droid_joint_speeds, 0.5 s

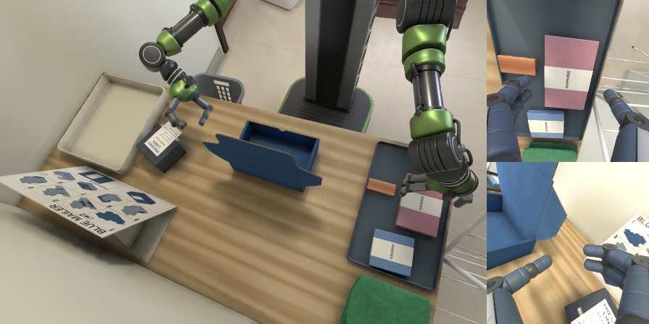R joints 24 6 81 53 -98 -25, 588 -222 171, 76 58 -31, 64 -55 54, 42, tips 0 -30 129, 12 28 130, -12 29 130. L joints 19 13 76 -39 -81 -100, 517 439 81, 0 0 -100, -9 100 0, 110, tips 0 65 145, 12 -63 147, -12 -63 147. Torso joints 761. Base. Camera 856 230 884, -28 -33 -90, -43 88 -19

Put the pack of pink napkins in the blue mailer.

[0.00, 0.00, 0.00, 0.00, 0.00, 0.00, 0.67, 0.000, 0.000, 0.000, 0.000, 0.000, 0.000, 0.000, 0.000, 0.000, -0.03, 0.13, -0.35, -0.03, 0.17, 0.14, 0.18, 0.000, -0.006, 0.001, 0.000, 0.006, 0.001, 0.000, 0.004, 0.001, 0.000, 0.000, 0.000, 0.000]
